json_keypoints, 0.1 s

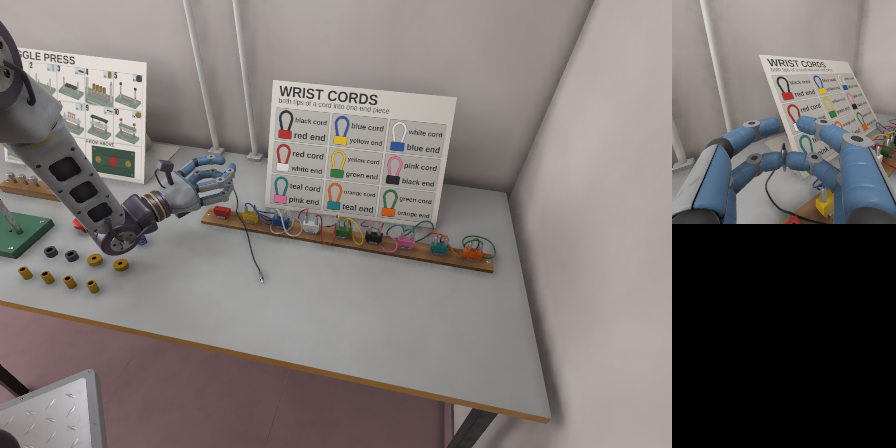R 748 466 132, 95 30 5, 30 -95 -4, 17, tips 19 -11 141, 18 22 144, -18 9 131, -18 -9 131. Camera 601 -259 622, 38 63 -67, 87 -49 3
{"arm": {"points": [633.7, 430.1, 126.9, 742.4, 483.7, 133.2, 753.5, 448.8, 131.8], "thumb": [18.6, -11.0, 141.2], "index": [18.4, 21.6, 144.4], "middle": [-18.4, 9.2, 130.6], "ring": [-18.4, -9.1, 131.0]}}

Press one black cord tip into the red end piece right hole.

{"arm": {"points": [626.1, 422.5, 103.8, 734.4, 477.3, 103.9, 745.9, 442.3, 104.0], "thumb": [18.9, -10.9, 140.8], "index": [18.4, 21.8, 144.5], "middle": [-18.4, -20.5, 104.6], "ring": [-18.4, 21.0, 105.0]}}
